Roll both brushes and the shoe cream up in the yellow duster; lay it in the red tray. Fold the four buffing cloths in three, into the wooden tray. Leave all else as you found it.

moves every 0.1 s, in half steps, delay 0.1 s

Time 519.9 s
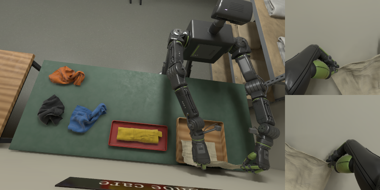C570 R596692224529579446490446416000t513543625i524549625m506552626r490543556l478542551e564669344 L648690218460579453509555583000t515458625i524454624m506450627r490457556l478458551e693684331

hold
hold
hold
hold
L500498507
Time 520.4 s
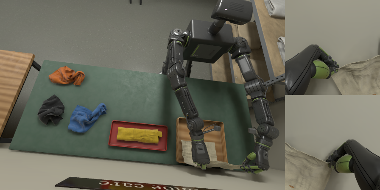C570 R596692224529579446490446416000t513543625i524549625m506552626r490543556l478542551e564669344 L648690218460579453509555583000t515458625i524454624m506450627r490457556l478458551e693684331

R500498510
L500498507
hold
hold
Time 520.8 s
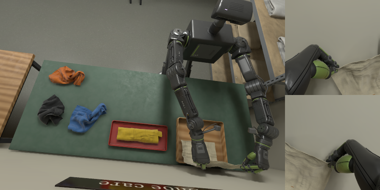C570 R596692224529579446490446416000t513543625i524549625m506552626r490543556l478542551e564668345 L648690218460579453509555583000t515458625i524454624m506450627r490457556l478458551e694684331

R500498507
hold
L499498506500500500500
R500502514501500502500 L501502512503500501500e506498501
R502508523504500499500 L502508520504500499500e524502503
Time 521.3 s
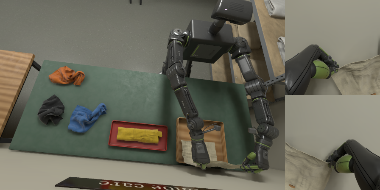C570 R596692224529579446490446416000t513543625i524549625m506552626r490543556l478542551e563667345 L648690218460579453509554584000t515458625i524454624m506450627r490457556l478458551e695684331

R502514530506500498500 L504514531506500498500
R505524538509500499500e470488509 L503522539509500499500
R504526541509502499500e464496511 L504524541510500500500
R502526542510502498500 L503524539510500500500
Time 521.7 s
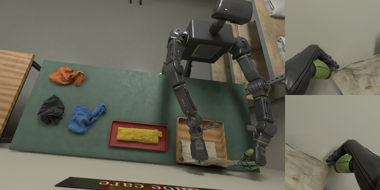C570 R596696231529582450490451413000t513543625i524549625m506552626r490543556l478542551e556663347 L649694225461581457509550586000t515458625i524454624m506450627r490457556l478458551e704687333

R502524542512500499500 L503526539510502498500
R504524541512500499500 L503524539510502498500
R504526541510500498500 L504524541512500499500
R504526541509500499500 L503524539512500499500
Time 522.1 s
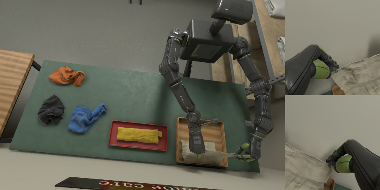C570 R597702239530585457489458410000t514543625i524549625m506552626r490543556l478542551e549662350 L650700233461585464510543590000t515458625i524453624m506450627r490457556l478458551e711690335

R504524541512498499500 L503526539510500498500
R503524539513500498500 L503524539510500498500
R503524539513500498500 L505524538513500498500
R506526540513500498500e492494506 L505524538513502498500
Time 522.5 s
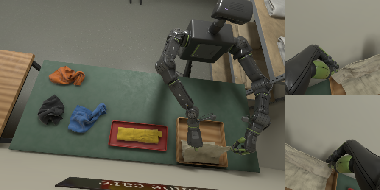C570 R598708248531588465489466406000t514543625i524549625m506552626r490543556l478542551e545661352 L651707242462588471510535593000t515458625i524453625m506450627r490457556l478458551e717693338

R505526538513500498500 L502524538513502498500
R505524538512500499500 L503524537513500498500
R503526539513500498500 L503524539513500498500
R503524539513500498500 L505524538513500498500
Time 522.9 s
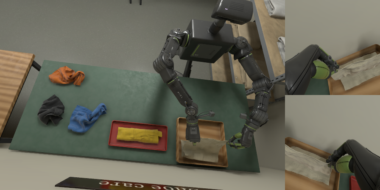C570 R599714256532591473489476404000t514543625i524549625m506552626r490543556l478542551e542660354 L652713250463591481511525596000t515458625i524453625m506450627r490457556l478458551e721695340

R503522537512500499500 L504522534512500499500
R504518531512500499500 L502518530512500499500
R502514523509500499500 L502514523509500499500
R501510519507500500500e501498502 L500510517506502498500
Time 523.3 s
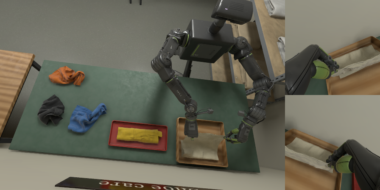C570 R600719263533593481488484402000t514543625i524549625m506552626r490543556l478542551e540660355 L653718257464593489510516598000t515458625i524453625m506450627r490457556l478458551e723696342

R499506513e504496499 L501504512
hold
L499496503
hold
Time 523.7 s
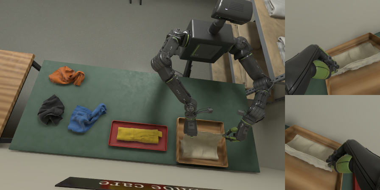C570 R600721265533593484488487402000t514543625i524549625m506552626r490543556l478542551e540659355 L653719259464593491511514598000t515458625i524453625m506450627r490457556l478458551e724697342

hold
hold
R500498500 L498496501
L497496499
R500498500
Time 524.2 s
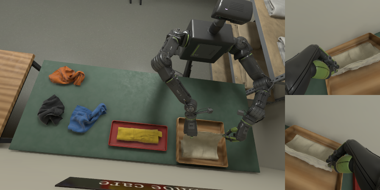C570 R600721265533593484488487402000t514543625i524549625m506552626r490543556l478542551e541659355 L653719259464593491511514598000t515458625i524453625m506450627r490457556l478458551e724697342

hold
hold
R498502494497500499500 L500504493498500501500
R497508485496500501500 L499512484
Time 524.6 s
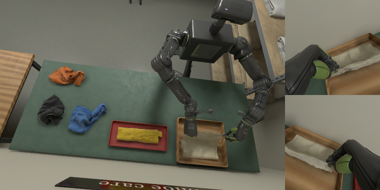C570 R600721264533593483488486402000t514543625i524549625m506552626r490543556l478542551e541660354 L653719258464593490511515598000t515458625i524453625m506450627r490457556l478458551e723697342

R496514476496500501500 L496518476496500501500
R498518472494498499500 L495520472493500500500
R497518471493500500500 L496522469493498500500
R494518470494500502500 L496522469494498502500
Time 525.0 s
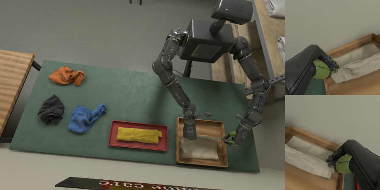C570 R600725257532592479489482402000t514543625i524549625m506552626r490543556l478542551e543665351 L652724251464592487511518598000t515458625i524453625m506450627r490457556l478458551e719699340

R495518472494500502500 L496522469494500502500
R497520471493500500500 L494520470493500500500
R497520471493500500500e526524485 L495520472493500500500
R497520471493500500500 L497522471493500500500
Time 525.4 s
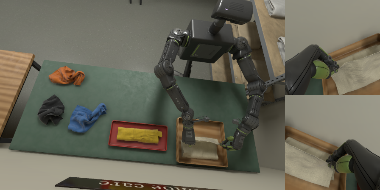C570 R599730250532592475489478403000t514543625i524549625m506552626r490543556l478542551e548670348 L651730244463591483511523597000t515458625i524453625m506450627r490457556l478458551e714702338

R495520472493500500500 L496522469493500500500
R495520472491500501500 L494520470491500501500e470502489
R495520472491502501500 L494520470491498501500
R497522471491502501500 L497520471491498501500
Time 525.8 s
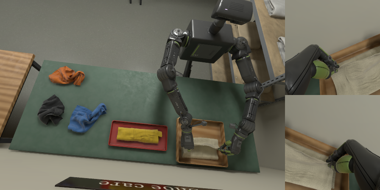C570 R598735242531590470489472405000t514543625i524549625m506552626r490543556l478542551e553677346 L650735236463590477511528595000t515458625i524453625m506450627r490457556l478458551e709703337

R497522471491500501500e528552488 L495522472493500500500
R496522473493500500500 L497522471493500500500
R496520476493500500500e529556492 L496520473491500501500
R495516479493500500500 L495516479
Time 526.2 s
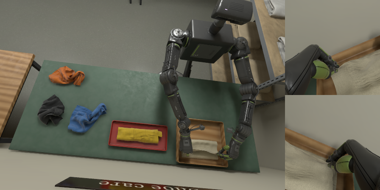C570 R597740235531589465489467406000t514543625i524549625m506552626r490543556l478542551e558687344 L649740229462588473511534594000t515458625i524453624m506450627r490457556l478458551e701705335

R498514487496500501500 L497510485496500501500
R500508493496500501500 L496506491496500501500
R500502500 L499502498
R499498503
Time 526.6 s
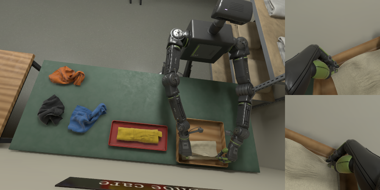C570 R597743232531588463490465407000t514543625i524549625m506552626r490543556l478542551e563692343 L649743225462588471511536593000t515458625i524453624m506450627r490457556l478458551e695705334

hold
hold
hold
hold
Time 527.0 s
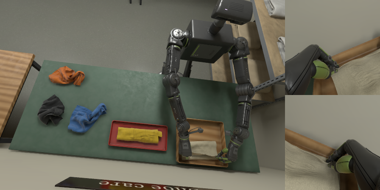C570 R597743231531588463489465407000t514543625i524549625m506552626r490543556l478542551e563692343 L649743225462588471511536593000t515458625i524453624m506450627r490457556l478458551e695705334

hold
L498496508
hold
hold
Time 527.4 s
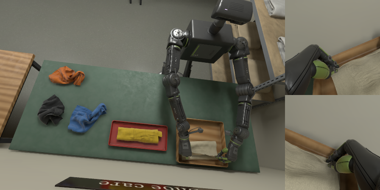C570 R597743231531588463489465407000t514543625i524549625m506552626r490543556l478542551e563692343 L649743226462588471511536593000t515458625i524453624m506450627r490457556l478458551e696705334

hold
R498494508t506535480i495484492m499484489l500500501 L501494504t505465480i494514493m498518488r500500501
R497492507t503513493i499500498m500499496r500499502l501499503 L501492504t502486492i498500498m500501495r500500503l501502502
R497490507t502485499i502519500m501517499r500498505l501498507 L502490506t500513500i501481501m500484498r500502508l500501504
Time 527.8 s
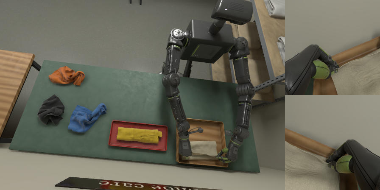C570 R596743232531588463489465407000t513544624i523550625m506553625r490542556l478541552e563692343 L649742226462588471511536593000t515458624i524453625m506450626r490458557l478459551e696705334

R500492507t502475500i501524500m501519500r500498509l500498505 L502490506t500523500i500473501m500479500r500502506l500502505
R499492506t501470501i499522499m501522501 L501490504t501528501i500477500m500476500r500501503l500501504
R497492507t500483501m500512501l500500502 L501490504t500517500i499485499m500486500r500500502l500500502
R497490507t499495500i499504500m500504500r500500502 L501492504t500505500i499495500m500494500r500500502l501500502
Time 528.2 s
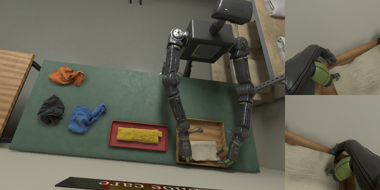C570 R596741232531588463489465407043t515518624i524575625m507576625r490540565l478539557e562691343 L649741226462588471511536593042t515482624i524426625m506425625r490459563l478461557e697704334

R497490507 L503492505
R498492508t500501500m500499500l500500502 L502490506r500500502l500500502
R498492508i500499500 L501490504m500501500l500500502
hold
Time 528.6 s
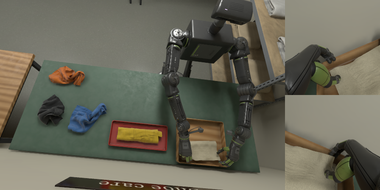C570 R596740232531588463489465407042t515518624i524575625m507575625r490540566l478539559e561690344 L650740226462588471511536593043t515482624i523425625m506424625r490459565l478461559e697704334

R499496506
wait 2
Rl501500500
hold
R497492507 L503490505
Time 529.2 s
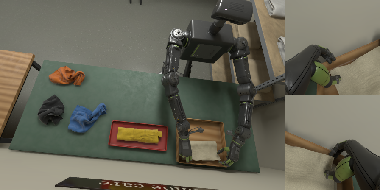C570 R596740232531588463489465407042t515518624i524575625m507575625r490540566l479539560e561690344 L650740226462588471511536593042t515482624i523425625m506425625r490459566l479461559e697704334

R491480508 L509480506
R488466511 L513466508
R490452517502500499500 L512452514502500499500
R492442527507500500500 L512440524504500499500
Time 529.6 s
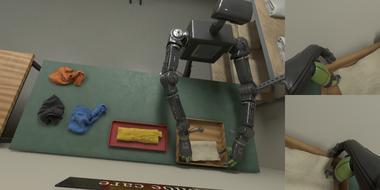C570 R594734233531588464489465407042t515518624i524575625m507575625r490540566l479539560e557686344 L652733227462588471511535593042t515482624i523425625m506425625r490459566l479461559e701702334

R500434542510500500500e461442515 L507434539510500500500
R504434555513500498500e459434518 L506434554513500498500
R506438564515500497500 L507438566515500497500
R507446570515500497500 L509446569516500499500e545474513
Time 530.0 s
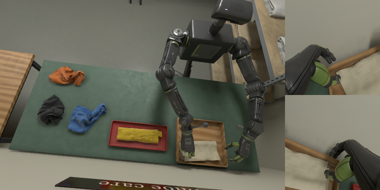C570 R594720244532590471489474404042t515518624i524575625m507575625r490540566l479539560e547672348 L654719237463590478510527596042t515482624i523425625m506425625r490459566l479461559e712696336

R507454570516500499500 L507454570516500499500e540476512
R507464563516500499500 L506462564516502499500e534478513
R507472559515500497500 L505472560513502498500
R508478553513500498500 L505478553513502498500
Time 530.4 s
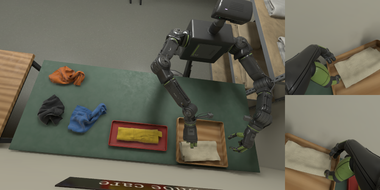C570 R596712258533593482488485402042t515518624i524575625m507575625r490540566l479539560e539663354 L656711252464593488511516598042t515482624i523425625m506425625r490459566l479461559e721691340

R506482547510500500500 L505482545512500499500
R503486539507500500500 L503486539507500500500
R503490532506498498500 L502490535506502498500
R502494523 L502494523
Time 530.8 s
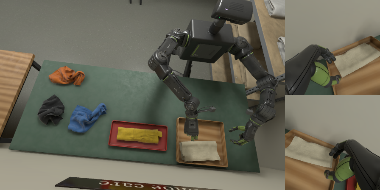C570 R597709267533593487489491401042t515518624i524575625m507575625r490540566l479539560e535660357 L657709260465593495511510599042t515482624i523425625m506425625r490459566l479461559e725690342

R500496510503500501500 L500496510503500501500
L499498503
hold
hold
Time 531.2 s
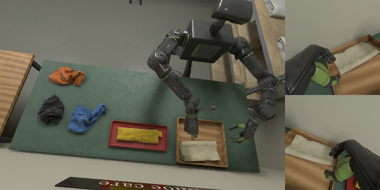C570 R597709268533594488489492401042t515518624i524575625m507575625r490540566l479539560e535659358 L657709261465593496511508599042t515482624i523425625m506425625r490459566l479461559e726690342

hold
hold
L498496501
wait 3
B500498500
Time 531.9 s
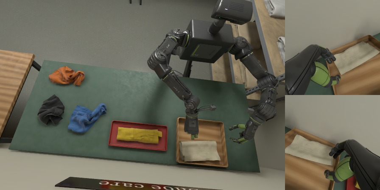C570 R597709268533594488489492401042t515518624i524575625m507575625r490540566l479539560e535660358 L657708261465593496511509599042t515482624i523425625m506425625r490459566l479461559e725690342

B500494500
B499488500
B499480500
B499473500
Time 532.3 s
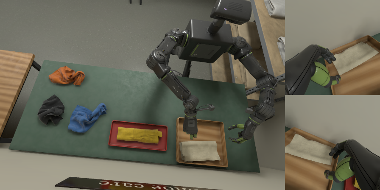C570 R593709269533594489489492401042t515518624i524575625m507575625r490540566l479539560e530660359 L653709262464593496511508599042t515482624i523425625m506425625r490459566l479461559e720690343

L492496503 B499468500
B498462499
B498457499
B498452500
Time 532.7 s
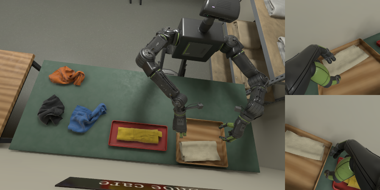C570 R575709271533594488488492401042t515518624i524575625m507575625r490540566l479539560e514660361 L635709264465593496511508599042t515482624i523425625m506425625r490459566l479461559e704690345

B498448500
B497443500
B497440500
B497437499
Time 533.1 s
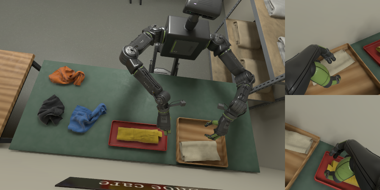C570 R551709275533594488489492401042t515518624i524575625m507575625r490540566l479539560e489660365 L611709268465593496511509599042t515482624i523425625m506425625r490459566l479461559e679690349

B497435499
B497433500
B497432500
B497433499
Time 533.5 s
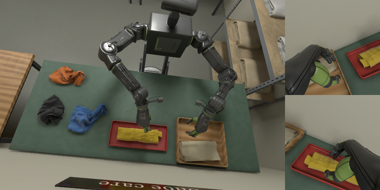C570 R521709279533594488488492401042t515518624i524575625m507575625r490540566l479539560e460659369 L581709272465593496511509599042t515482624i523425625m506425625r490459566l479461559e650690353

B497434499
B497434500
B498436500
B498438500
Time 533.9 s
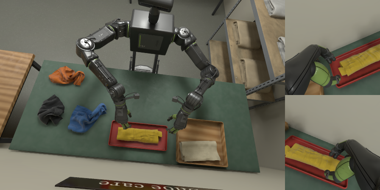C570 R492709284533594488488492401042t515518624i524575625m507575625r490540566l479539560e431660374 L552708277465593496511509599042t515482624i523425625m506425625r490459566l479461559e621690357

B497441500
B497444499
B498449499
B498454500
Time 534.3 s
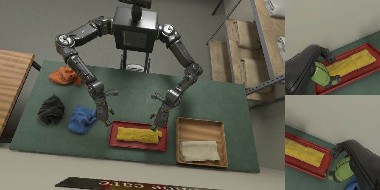C570 R466709288533594488488492401042t515518624i524575625m507575625r490540566l479539560e406660378 L526708281465594496512509599042t515482624i523425625m506425625r490459566l479461559e596690361

B498459500
B498465500
B499470500
B499477500
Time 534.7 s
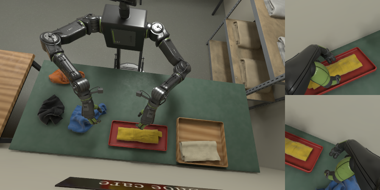C570 R450709290533594488488492401042t515518624i524575625m507575625r490540566l479539560e390660380 L510708283465594496512509599042t515482624i523425625m506425625r490459566l479461559e580690363

B499483500
B499489500
hold
hold
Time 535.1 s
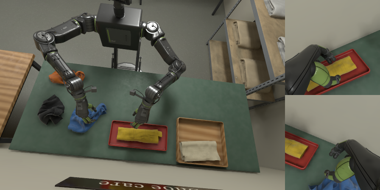C570 R445709291533594488488492401042t515518624i524575625m507575625r490540566l479539560e384660381 L505708284465594496512509599042t515482624i523425625m506425625r490459566l479461559e574690364

hold
hold
hold
hold
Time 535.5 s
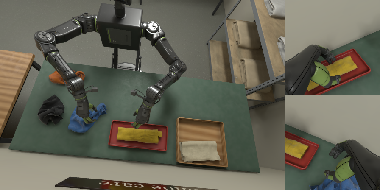C570 R446709291533594488488492401042t515518624i524575625m507575625r490540566l479539560e385660381 L506709284465593496511509599042t515482624i523425625m506425625r490459566l479461559e575690364

hold
hold
hold
R506510508501506504500t500504500i500496500m500496500 L510496510502500506500t500505500i500495500m500495500
R512524514502514510500t500510499m500496499r500500499l500500499 L519492521505498511500
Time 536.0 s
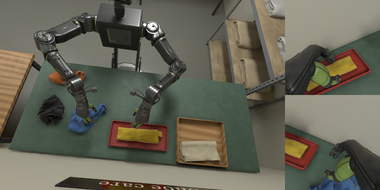C570 R446709291533594488487492401042t515518624i524575625m507575625r490540566l479539560e385659381 L506708284464593496512508599042t515482624i523425625m506425625r490459566l479461559e576690365

R517534517505518514500t500504500m500496500r499500500l500499500 L528490529507498517500
R521538520506520515500t501511498i500495499m500495499r500500499l500500499 L529490536509498520500
R519540521505522518500t500498500i500501500m500501500r500500501l500500501 L529490538510498522500
R517538517505524518500i500501500m500500501 L525488539510498522500
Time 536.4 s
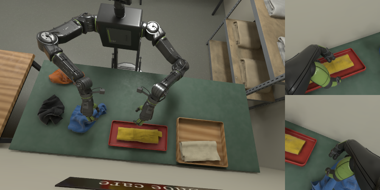C570 R449718295521597488474494404027t516527623i524569625m507570625r490540566l479539559e393657377 L511706291452588501509504600052t515486624i523420625m506420625r490459566l479461559e584693371

R511538516506522515500i500502501e551498479 L518490541509498523500
R510538518505518514500 L514490541507498527500
R510536518504514512500 L512488543503498529500
R510534518504512509500 L511488544502498530500
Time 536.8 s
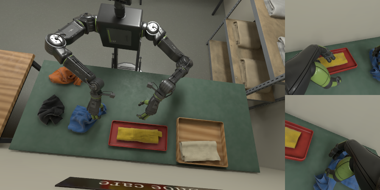C570 R452727298507599490460493408033t515523624i524571626m507571626r490540567l479539560e403658373 L515704299435576504506500600052t515487624i523420625m506420625r490459566l479461559e593696380

R507534517505512507500e525524483 L509490545503498529500
R506534515503514508500e520534484 L509490545503498529500
R506534513504514509500e522542482 L506490544502498530500
R504534509506512508500e520544484 L507490541502500530500
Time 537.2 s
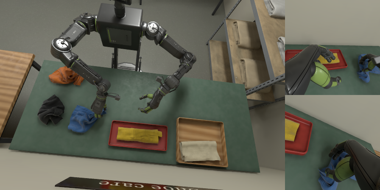C570 R453735301500600492452493413033t515523624i524571626m507571626r490540567l479539560e407664370 L517702309420559503504500600052t515487624i523420625m506420625r490459566l479461559e601698391

R501532504503506505500 L505488538500500529500
R497530502 L503490537502498528500
R498526504 L499490534503498525500
R498524504500502500500 L498490528500500522500
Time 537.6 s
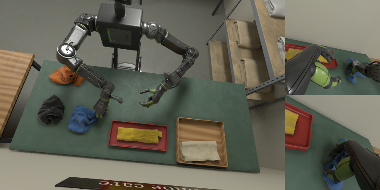C570 R454742302496600495448494415033t515523624i524571626m507571626r490540567l479539560e409670368 L517699317409540503503500600052t515487624i523420625m506420625r490459566l479461559e606698401

R498518501 L496492522501500519500
R498516501 L498492518500500514500
R499512503 L497494514500500510500
R499506503 L498494511500500507500
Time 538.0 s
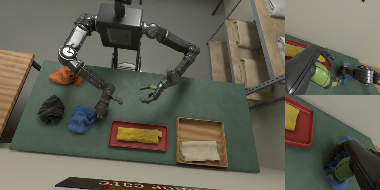C570 R454747302496600495447494415033t515523624i524571626m507571626r490540567l479539560e410673367 L517697321404528502502500600052t515487624i523420625m506420625r490459566l479461559e608698405

R498502501 L497496507501500504500
hold
hold
hold
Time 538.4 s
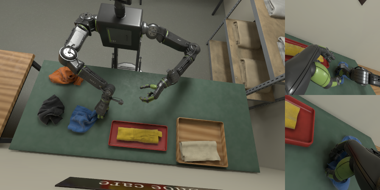C570 R454748302496600495448494415033t515523624i524571626m507571626r490540567l479539560e410673367 L517697322403525502502500600052t515487624i523420625m506420625r490459566l479461559e608698406

hold
Rt500504501i500494500m500494500
hold
Rt500505500i500494499m500494499
Rt500506500i500494500m500494500
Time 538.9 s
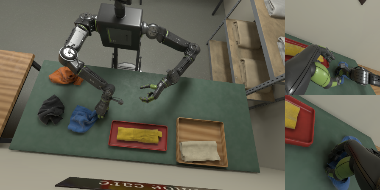C570 R454748302496600495448494415024t515527625i524566626m507565626r490540567l479539560e410673367 L517697322403525502502500600052t515487624i523420625m506420625r490459566l479461559e608698406

Rt500506500i500495500m500494500
Ri500496500m500495500 L498496504
Rt500505500i500494500m500494500
Rt500505500i500495500m500494500
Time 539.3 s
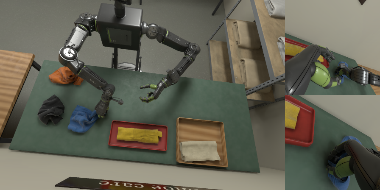C570 R454748302496600495448494415012t515533625i524560626m507558626r490540567l479539560e410673367 L517697322403526502502500600052t515487624i523420625m506420625r490459566l479461559e608698406

Rt500506500i500495500m500494500
Rt500506500i500494500m500494500
Rt500506500i500494500m500494500
Rt500506499i500494499m500494499
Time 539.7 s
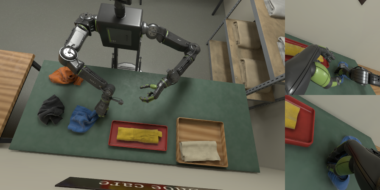C570 R454748302496600495448494415000t515538625i524553626m507552626r490540567l479539560e410673367 L517697322403526502502500600052t515487624i523420625m506420625r490459566l479461559e608698406

Rt500508499i500493498m500494499
Rt500507499i500497499m499497498
Rt501520493i497492497m498490495r500500498l500500498
Rt503534483i495485493m497482489r500500497
